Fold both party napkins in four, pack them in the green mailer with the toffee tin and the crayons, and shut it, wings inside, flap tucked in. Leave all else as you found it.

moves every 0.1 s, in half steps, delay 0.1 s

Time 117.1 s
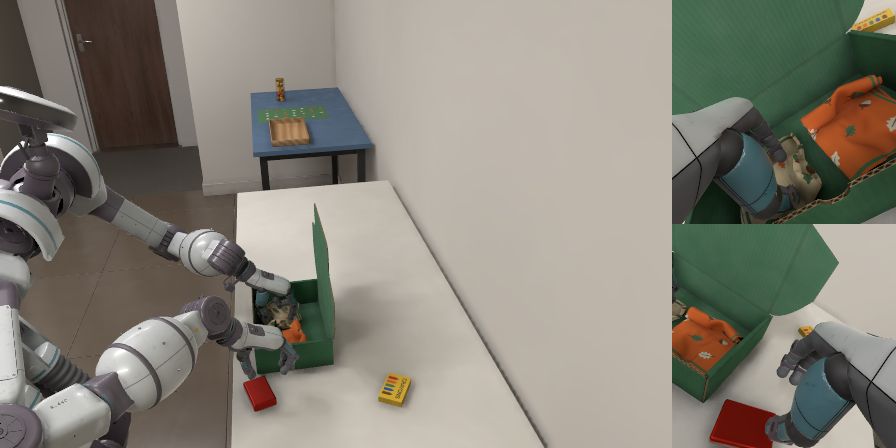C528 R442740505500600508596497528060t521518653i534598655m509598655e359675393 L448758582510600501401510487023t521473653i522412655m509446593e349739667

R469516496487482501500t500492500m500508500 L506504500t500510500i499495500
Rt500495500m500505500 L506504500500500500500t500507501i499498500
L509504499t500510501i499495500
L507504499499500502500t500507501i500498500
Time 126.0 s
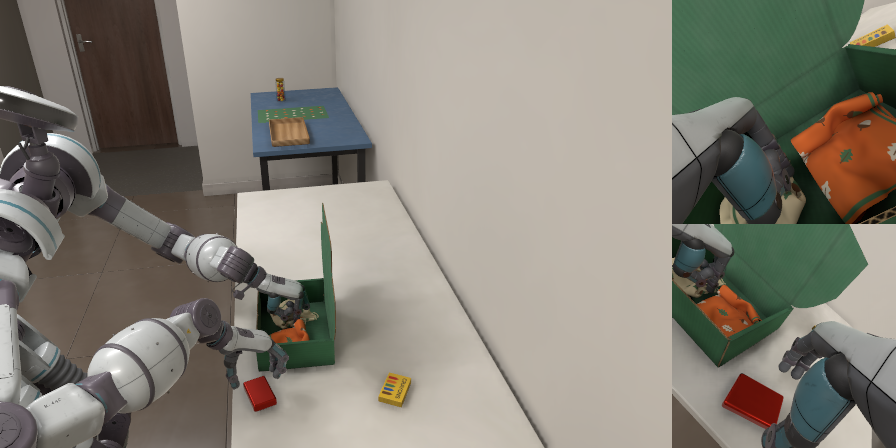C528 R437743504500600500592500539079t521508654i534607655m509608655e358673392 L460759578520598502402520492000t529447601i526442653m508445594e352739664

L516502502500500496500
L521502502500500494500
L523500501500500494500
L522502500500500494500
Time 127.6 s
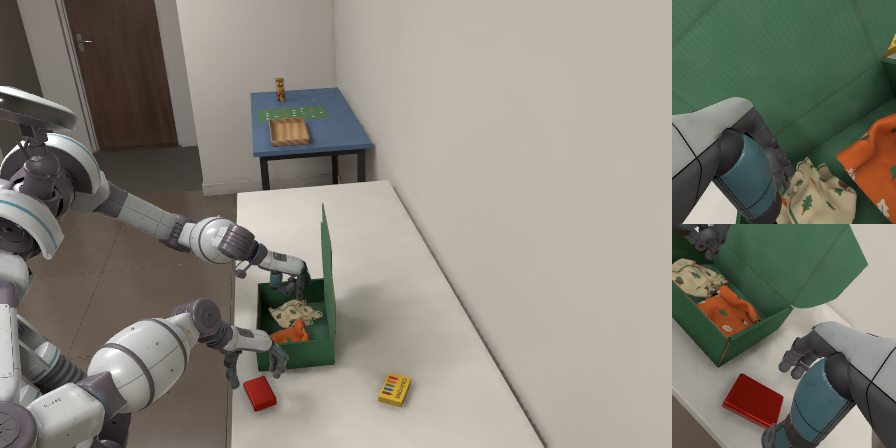C528 R437743504500600500592500539079t521508654i534607655m509608655e358673392 L461743588520597511403521492000t529445600i526440654m508445594e358731668

hold
L500500500
L500504500
L499524497
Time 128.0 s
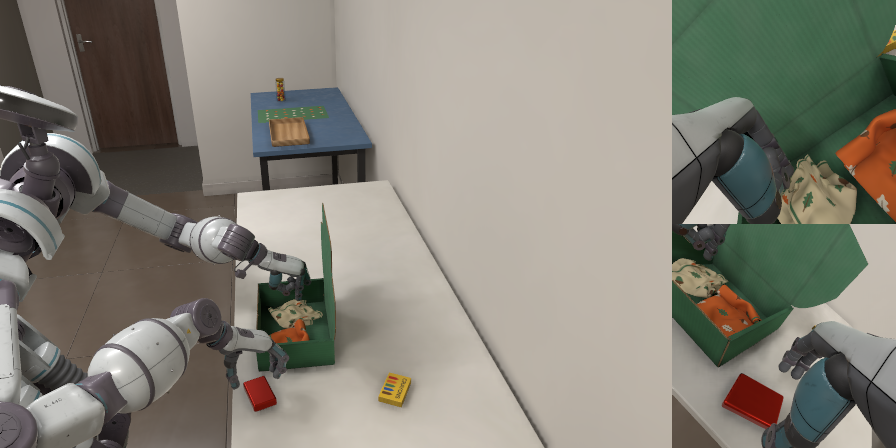C528 R437743504500600500592500539079t521508654i534607655m509608655e358673392 L461744588520597512402521492000t529445600i526440654m508445594e359731668

L498548495
L497558497
L500550504
L500532515503498499500e487500512
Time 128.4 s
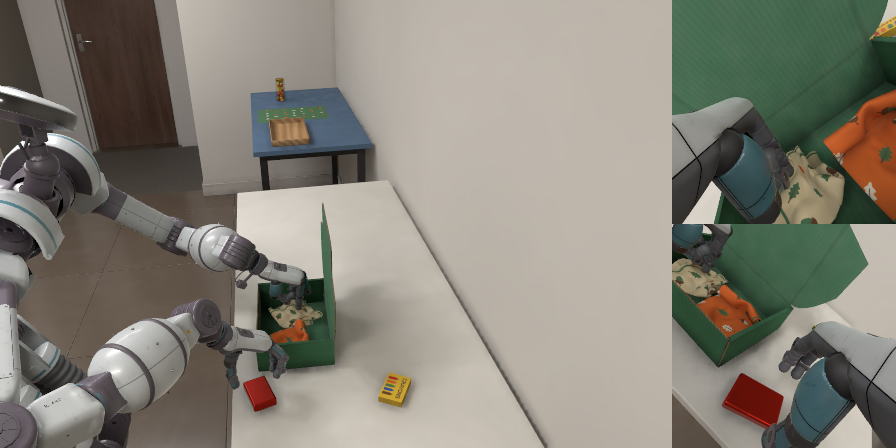C528 R437743504500600500592500539079t521508654i534607655m509608655e358673392 L461753587519597512402520492000t529445600i526440654m508445594e355734667

L500516526504498500500
L503508531504500500500
L505508530504500501500
L507506526504498501500
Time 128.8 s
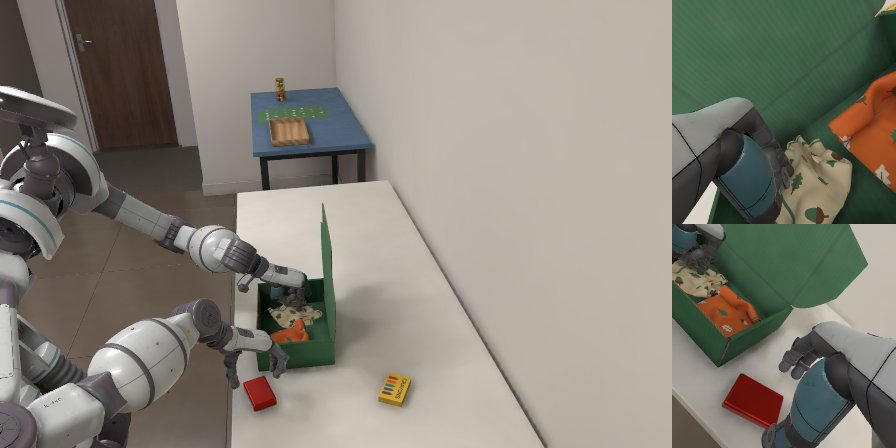C528 R437743504500600500592500539079t521508654i534607655m509608655e358673392 L461757593519597515402521492000t529445600i526440654m508445594e353733670

L507506525504498500500
L507506525504500500500
L507506525504500500500
L505504515
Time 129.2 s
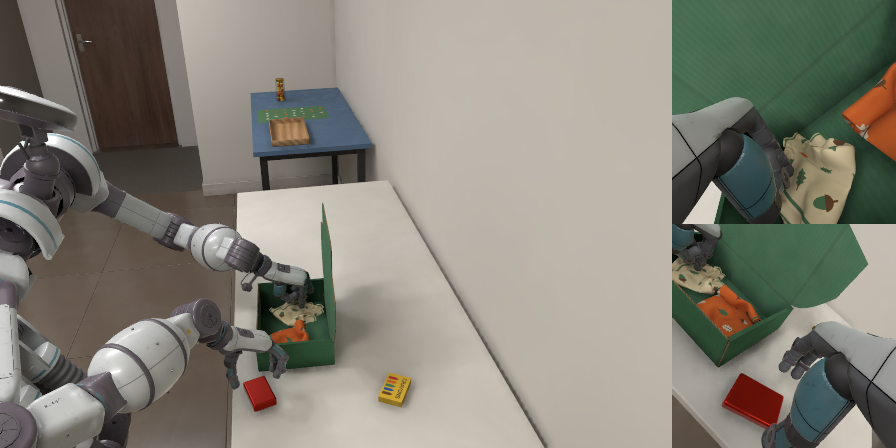C528 R437743504500600500592500539079t521508654i534607655m509608655e358673392 L463758598519597518402521492000t529445600i526440654m508445594e352732673

L500496504
L494462498499500502500
L489426496497500503500e524478510
L484406496494502504500
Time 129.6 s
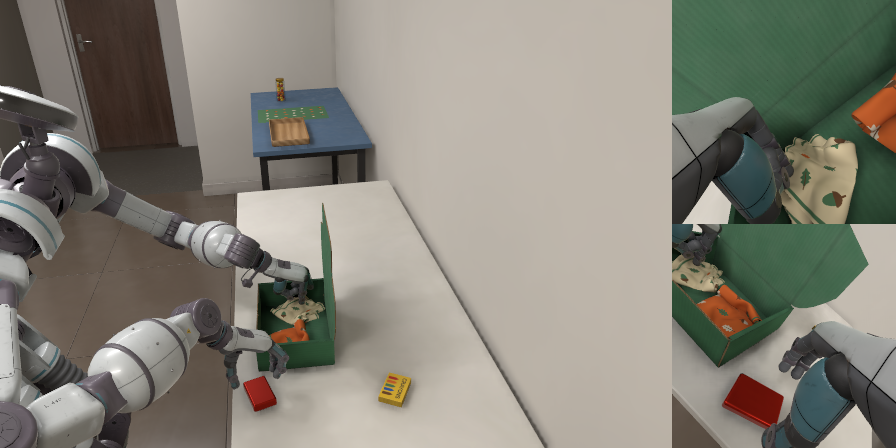C528 R437743504500600500592500539079t521508654i534607655m509608655e358673392 L462753599518597518402520492000t529445600i526440654m508445594e352731674

L478406500493502508500
L462406509491500512500
L445408519490500513500e507468526
L434410525488502515500e499466536
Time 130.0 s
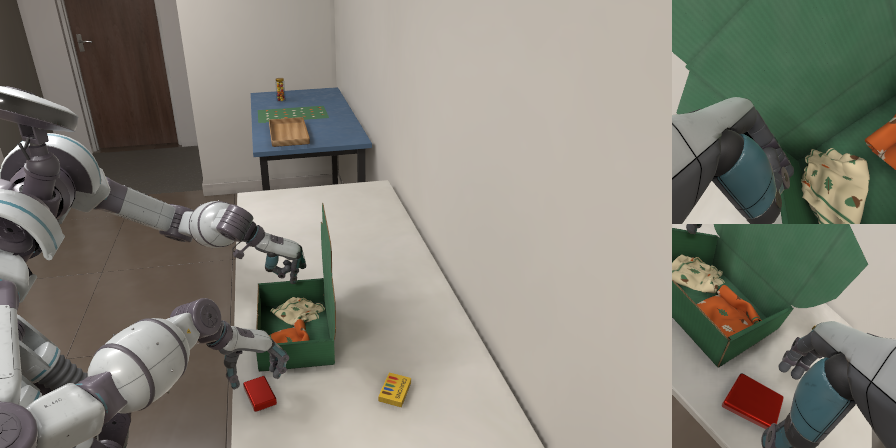C528 R437743504500600500592500539079t521508654i534607655m509608655e358673392 L456734600513598512401515491000t529445600i526440654m508445594e357726676

L428410529487502516500e497466535
L424414530486500518500e496470533
L431416528487500516500
L457448517491500512500
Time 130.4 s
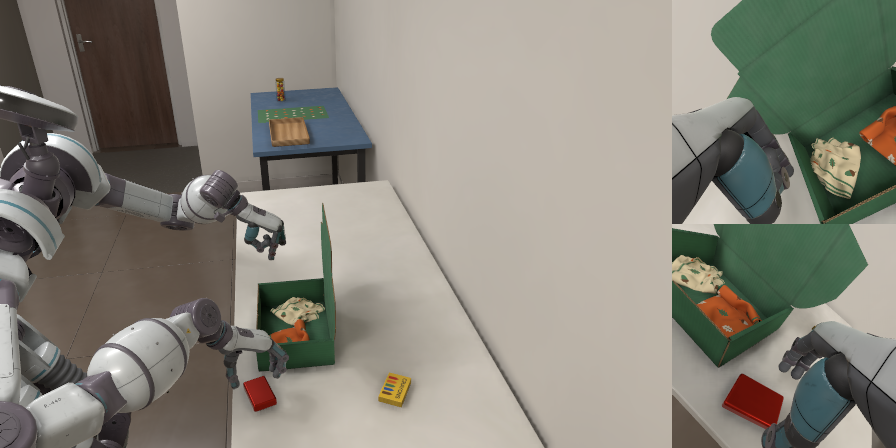C528 R437743504500600500592500539079t521508654i534607655m509608655e358673392 L440715605504600502400504491000t529445600i526440654m508445593e355719684

L483480506
hold
hold
Li500499500
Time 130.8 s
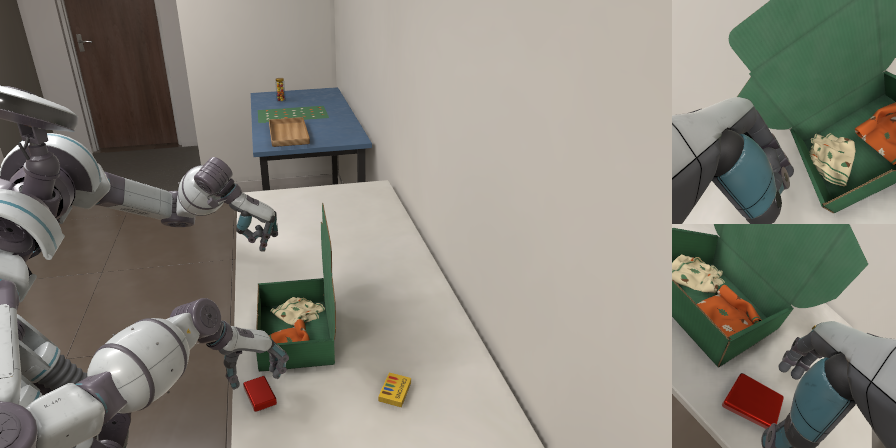C528 R437743504500600500592500539079t521508654i534607655m509608655e358673392 L436711606500600500400500492000t529445600i526440654m508445593e355717686

Lt500499506i500493502m500500504
Lt498510535i499469505m499497523
Lt493539553i502446504m499472550
Lt491562545i505440499m501434555
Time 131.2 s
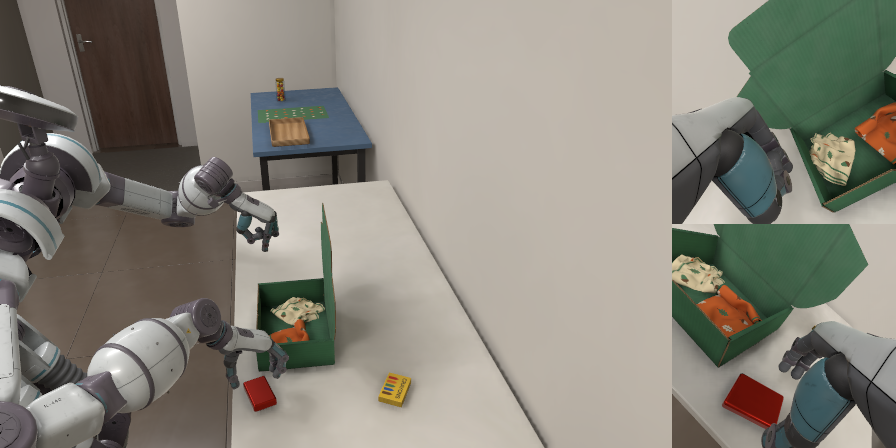C528 R437743504500600500592500539079t521508654i534607655m509608655e358673392 L436711606500600500400500491000t528447620i525426657m507445607e355717686

Lt495558521i506457496m502436537
Lt499531502i506478496m502456512
Lt500514497i504490497m501479499
Lt500507498m500489499
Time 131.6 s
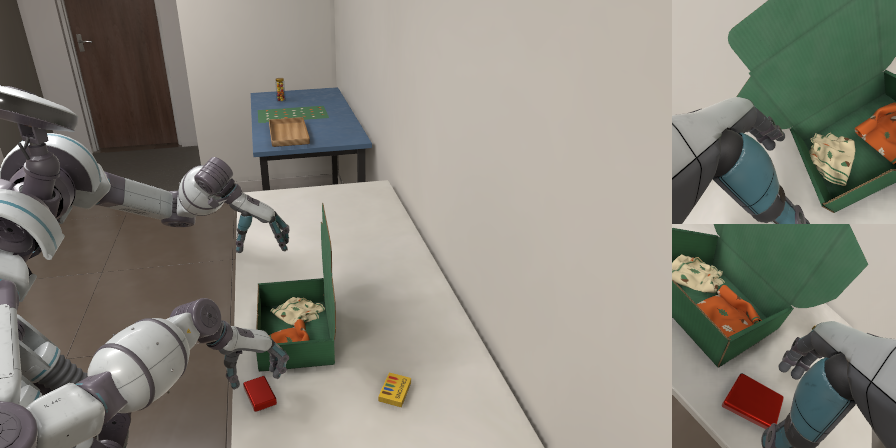C528 R437743504500600500592500539079t521508654i534607655m509608655e358673392 L436711606500600500400500491109t522507654i531375655m509381655e356717686

hold
R502520512
R502548527500498500500
R502562527
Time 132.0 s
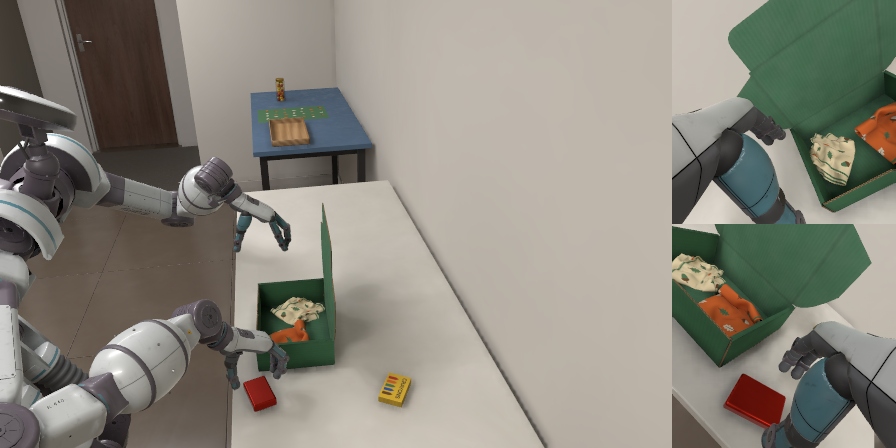C528 R437746505500600500592500539079t521508654i534607655m509608655e358674393 L436710606500600500400500491119t521514652i533374655m509370654e356717686

R500558515 L502502501
R500550504
R499548502
R500532500501498498500
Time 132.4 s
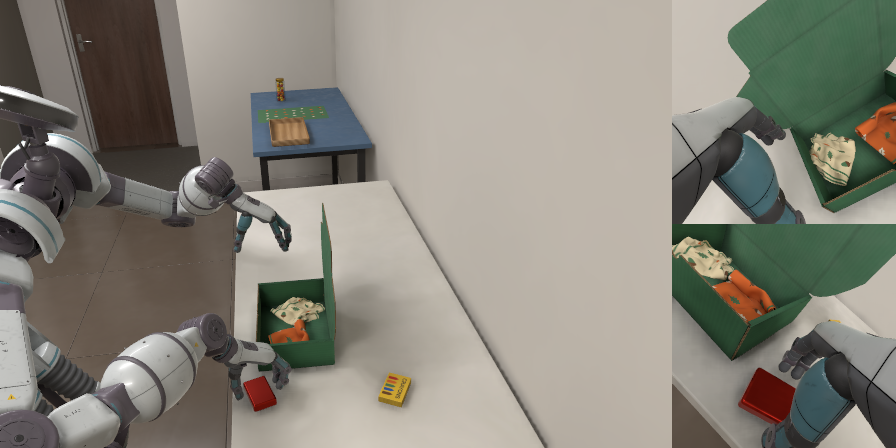C528 R437758508500600500592500539079t521508654i534607655m509608655e361681396 L436711606500600500400500491119t521514652i533374655m509370654e355717686

R500516500
hold
hold
hold
Rt501502500m500497500 L513492505500522494500t500492502i501500500m500503500
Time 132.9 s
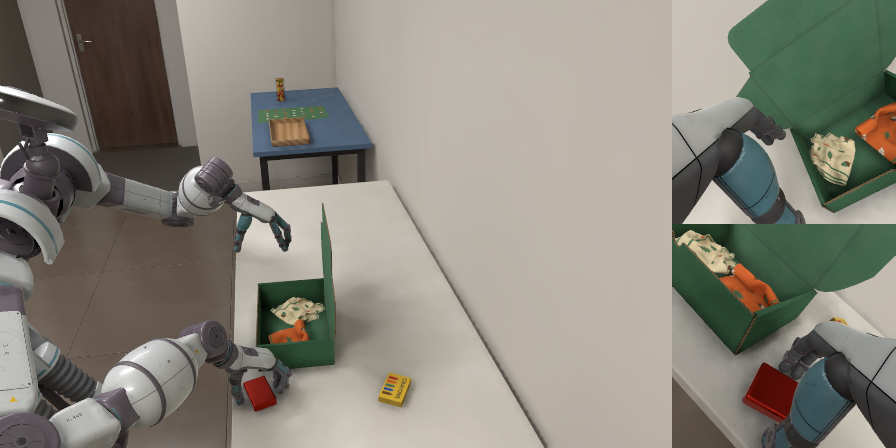C528 R437761508500600500592500540079t521508653i534607655m509608655e361683396 L436711606500600500400500491119t521514652i533374655m509370654e355717686

Rt500505500i500497500m500495500 L524482510503542486500t500488502i500504500m500506500
L528478516502552484500t500486501i500507499m500509500
Rt500504500m500495500 L530480516500552483500t500487500i500507499m500510500
Rt500504500i500497500m500495500 L530480516501552481500t500490500m500511500
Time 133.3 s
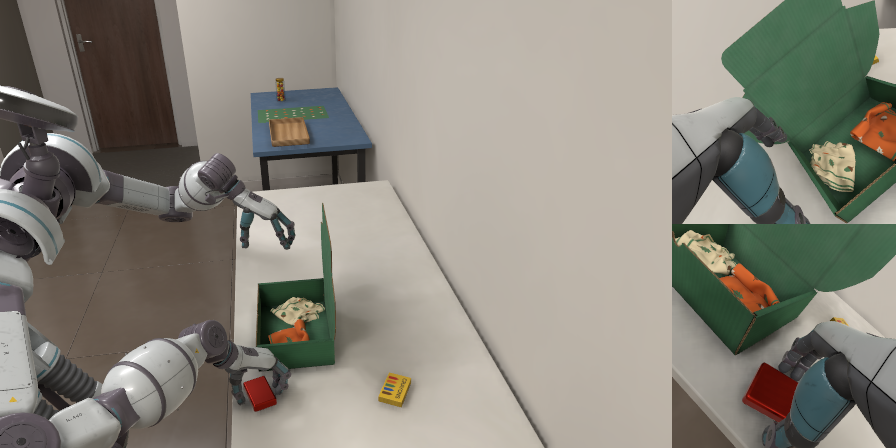C528 R437761508500600500592500540073t521511653i534605655m509604655e361683396 L440708608507600501401507516105t522503654i533380657m509376654e351714691

Rt500504500i500497500m500495500 L530480516501552481500t500490500i500505499m500511500
Ri500496500m500495500 L532480517500554483500t500490500i500507500m500511500
R500500500t500504500i500496500m500494500 L532480517500554483500t500489500i500510500m500511500
Rt500504500i500496500m500494500 L532480517501552481500t500496500i500511500m500512500
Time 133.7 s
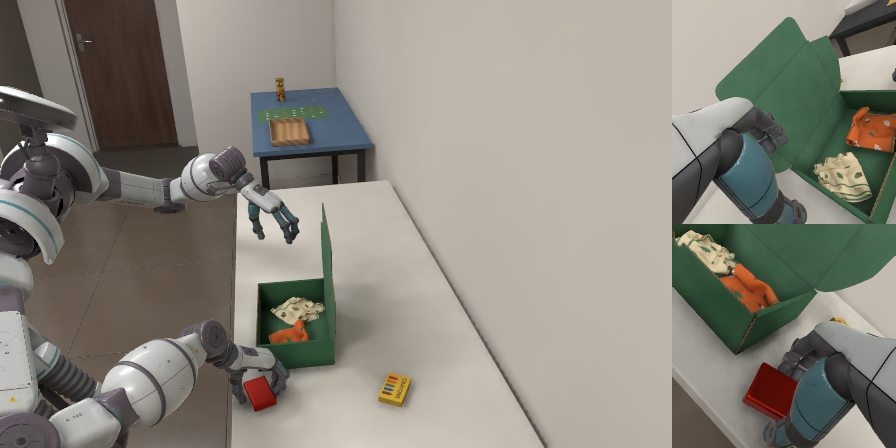C528 R437761508500600500592500540066t521514653i534602655m509598655e361683396 L447704611519598498416517551082t522490653i533387655m509389654e345709698

Rt500504500i500495500m500494500 L532480517501552481500t500497500i500511500m500505500
Rt500499500i500495500m500499500 L535480516500552483500t500498500i500504500m500505500
R501496498499500502500i500494500 L535482516502552484500i500504500m500503500
R500476500i500494499m500500499 L533482515502552484500t500501500i500501500m500501500
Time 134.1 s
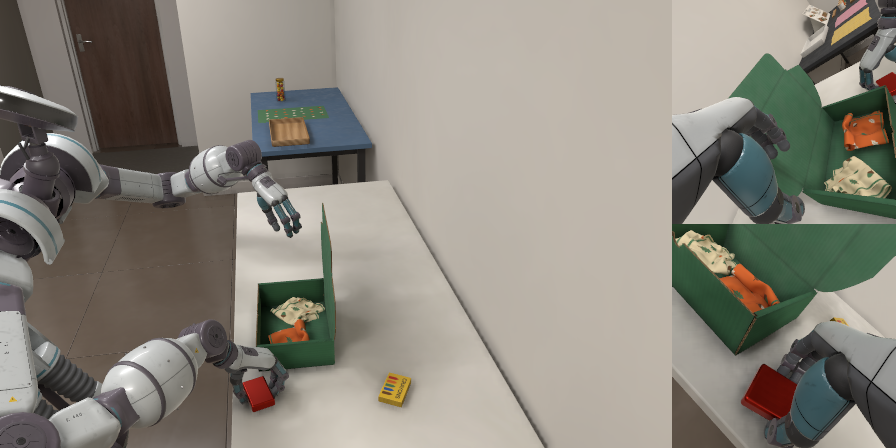C528 R437761508500600500592499540059t521516654i534596655m509594655e361683396 L454700614529595491444524579065t522485653i533399655m509399654e345705701

R500452500i500493499 L535482516502552484500t500495500i500505500m500503500
R500440500t500505499i500498499m500497499 L535482516502552484500t500499500i500502500m500501500
R498444499t501511499i499497499m500494499e503472493 L535482514502552484500t500495500i500502500m500503500
R500466500500500500500t501517498i499494499m500491498 L537482515502552484500t500501500i500499500m500499500
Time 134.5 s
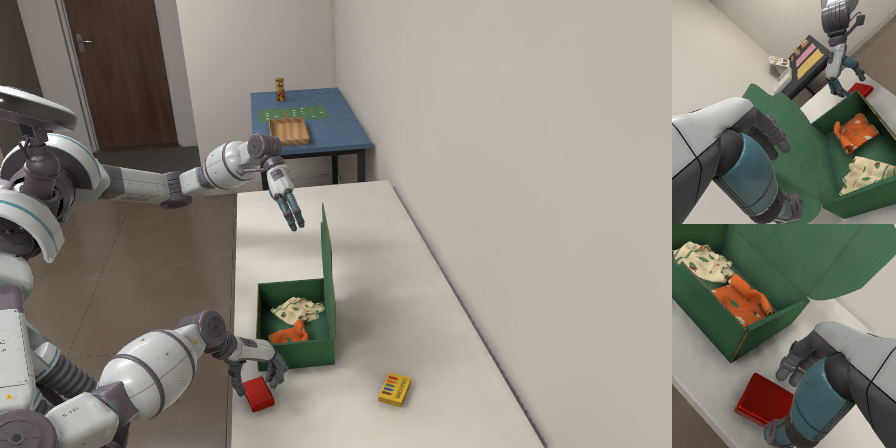C528 R437753508500600500592500540056t521515653i534589654m509593654e361680395 L461696617535592481480527594059t522481653i533403655m509402654e352704697

R500488500t500501500i500498500m500499500 L542482514505552483500m500499500
Rt499500501i501498501m500499501 L545482511505552483500
Rt499500501i501499501m500498501 L546482510504550484500
Ri500497501 L548484510504550484500
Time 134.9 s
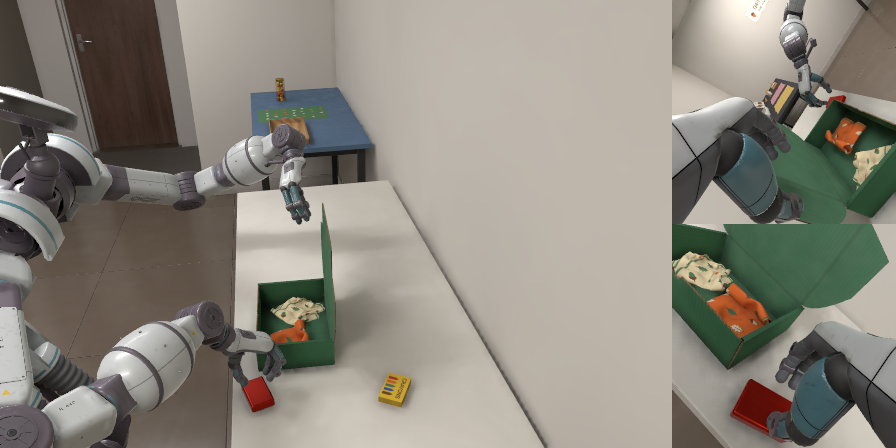C528 R437748508500600500592500540041t522526652i533586654m509588653e361677395 L468692619537588470516526595060t522482653i533402655m509402654e366702690

Rt500506500i500495500m500496500 L546484510506548485500
Rt500505500i500495500m500496500 L530490506504530489500
Rt500505500i500494500m500496501 L510496502
Rt500504500i500495500m500496500
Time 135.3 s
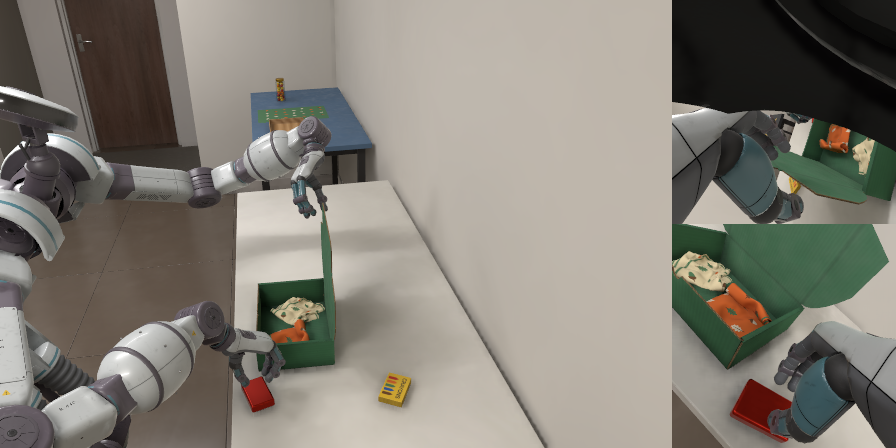C528 R437748508500600500592500540033t521529653i534582655m509584654e361677395 L478688621534585458552520583060t522482653i533402655m509402654e380695681

Rt500505500i500495500m500495500
Rt500505500i500494500m500495500 L500500500502500501500
Rt500505500i500495500m500495500
R503502499t500505500i500494500m500495500
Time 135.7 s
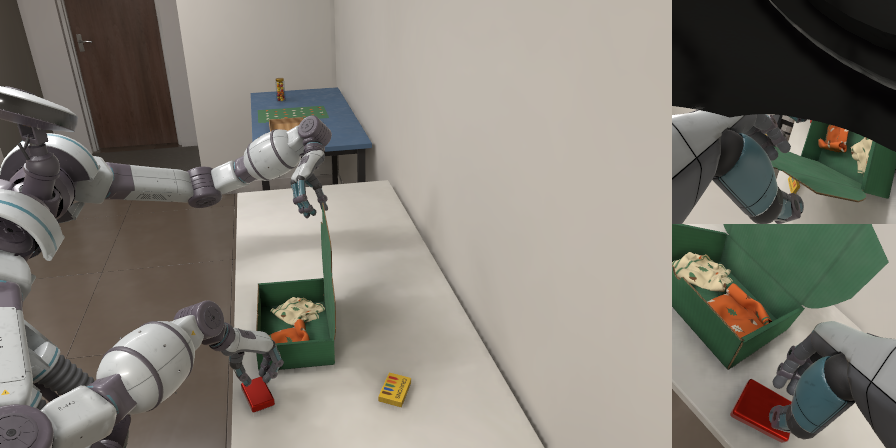C528 R437748508500600500592500540022t521534653i534576655m509578654e361677395 L478688621534585459552519583060t522482653i533402655m509402654e380695681

R503502499t500505500i500494500m500495500
Rt500505500i500494500m500495500
Rt500505500i500494500m500495500
Rt500505500m500495500
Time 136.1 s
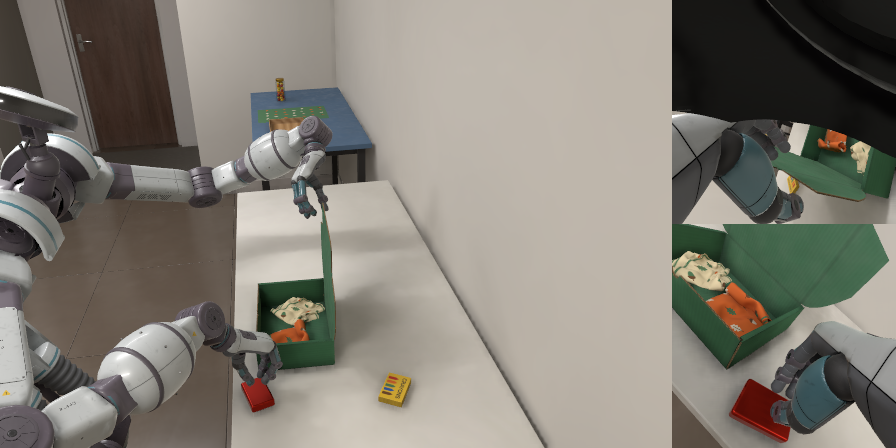C528 R437748508500600500592500540010t522540653i534569655m509572655e361677395 L478688621533585460552519583060t522482653i533402655m509402654e381695680

Rt500505500m500495500
Rt500498500i500509500m500506500
R500502500t500493500i500514501m500511500
Rt500489500i500515500m500514500
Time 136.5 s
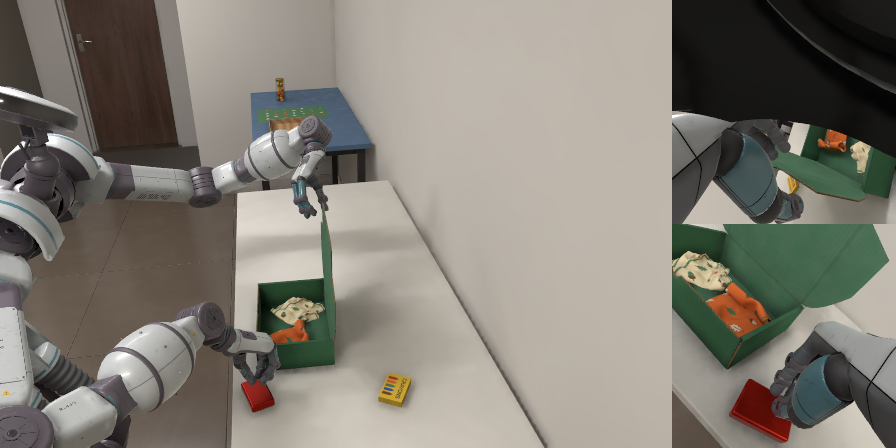C528 R437748508500600500592500540000t522545653i534565655m509567655e361677395 L478688621534585460552519583060t522482653i533402655m509402654e381695681

R500504500t500489500i500513500m500512500
Rt500489500i500511499m500511500
R500504500t500488500i500512499m500511500
Rt500488500i500512500m500511500
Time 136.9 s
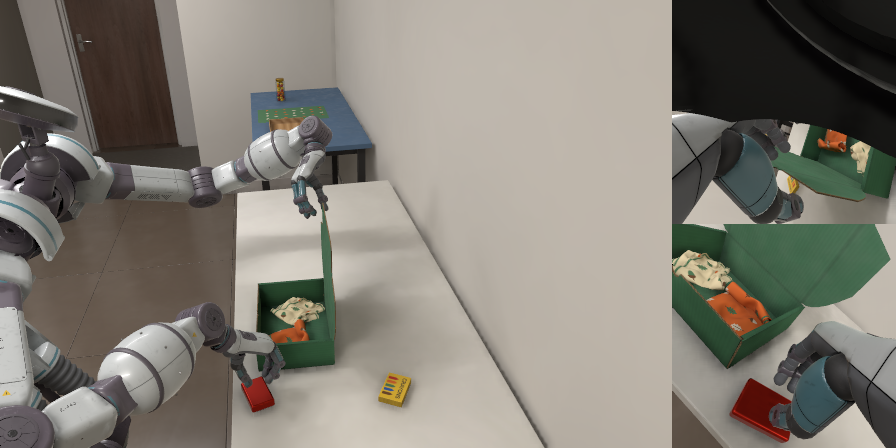C528 R437749508500600500592500540028t522534653i534582655m509582655e361678395 L478688621534585460552519583060t522482653i533402655m509402654e381695681

R500504500t500488500i500512500m500512500
Rt500488500i500511500m500512500
R500504500t500488500i500511500m500511500
Rt500489500i500510500m500510500
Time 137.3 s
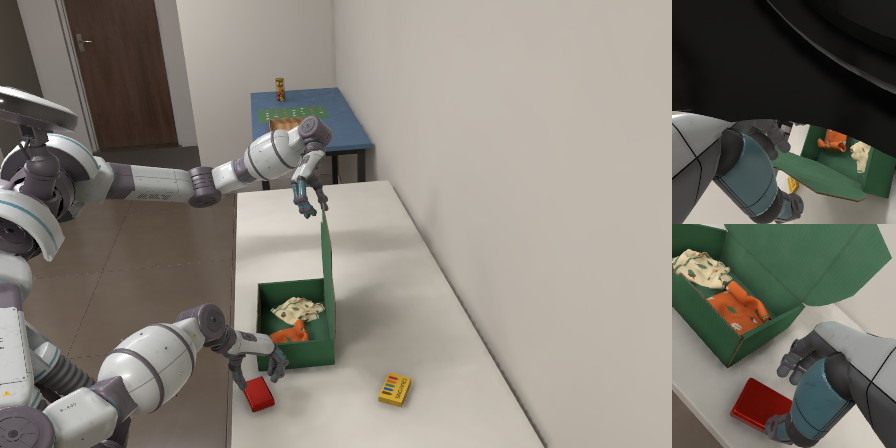C528 R437750508500600500592500540056t521520653i534597655m509597655e361678395 L478688621534585460552519583060t522482653i533402655m509402654e381695681

R500504500t500493500
hold
R500504500
hold
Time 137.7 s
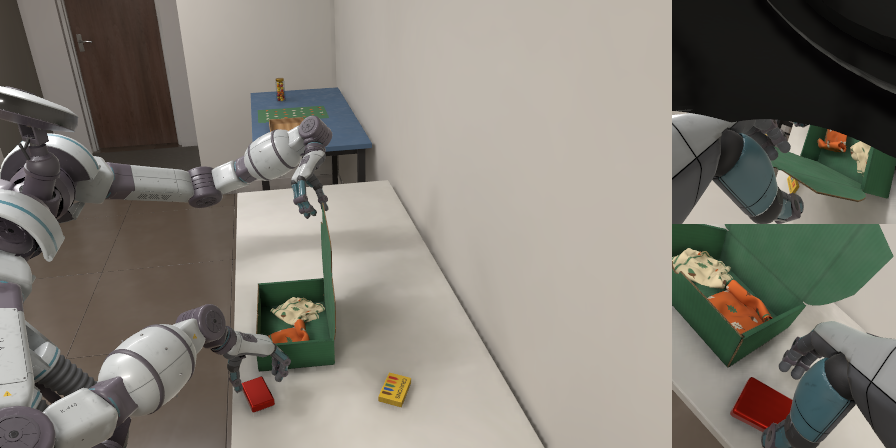C528 R437750508500600500592500540079t521508653i534608655m509608655e361678395 L478688621534585460552519583060t522482653i533402655m509402654e381695681

R501504498
hold
R500504500
hold
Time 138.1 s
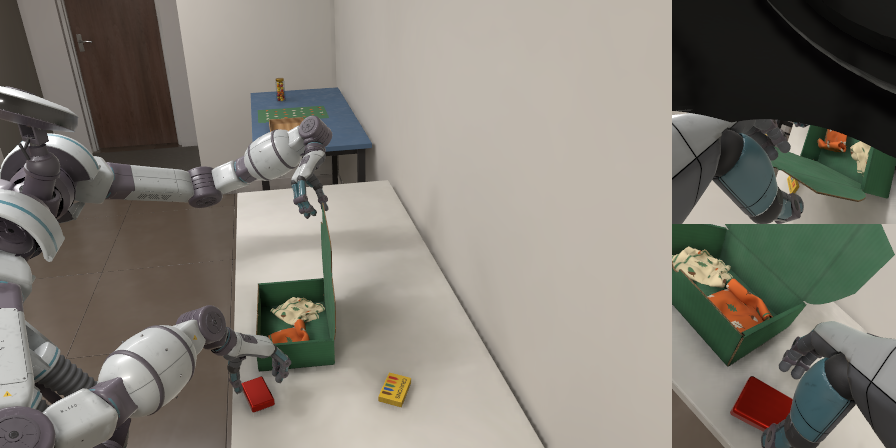C528 R437751508500600500592500540080t521508653i534608655m509608655e361678395 L478689621534585460552519583060t522482653i533402655m509402654e381695681

R500504500
hold
R500504500500498500500
hold
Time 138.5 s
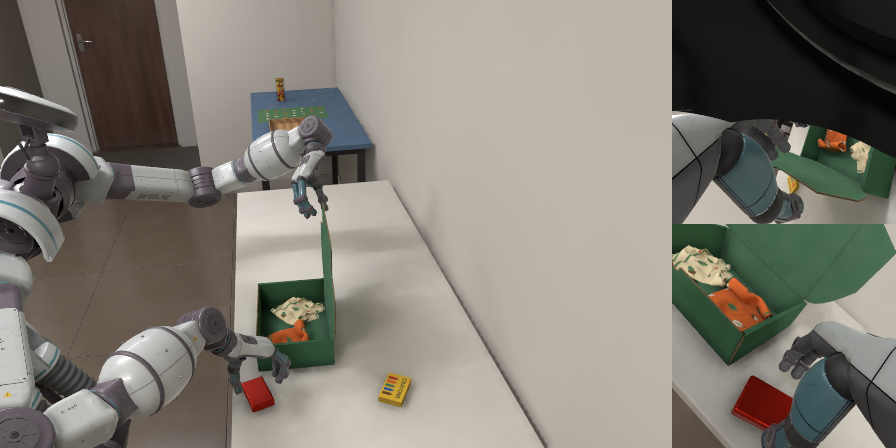C528 R437752508500600500592500540080t521508653i534608655m509608655e361679395 L478689621534585460552519583060t522482653i533402655m509402654e381695681

R501504498
R501510498
R500522500
R500532500
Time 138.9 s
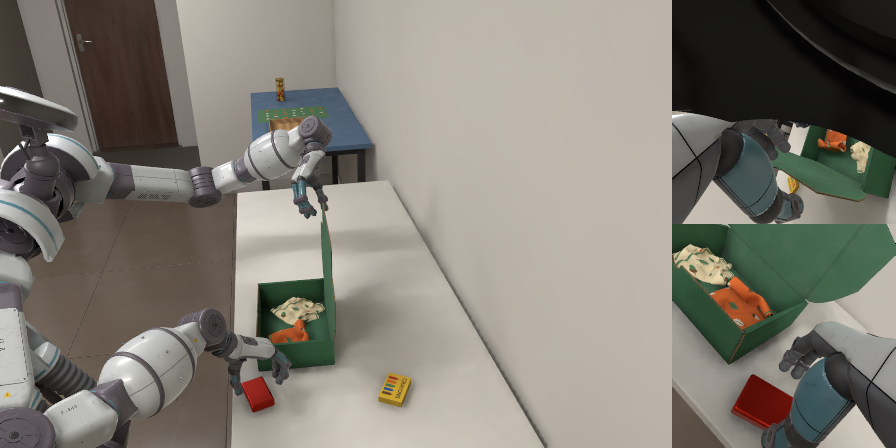C528 R437753508500600500591500541080t521508653i534608655m509608655e361679395 L478688621534585460552519583060t522482653i533402655m509402654e381695681

R500536500
R499538502
R500536500
R498528499
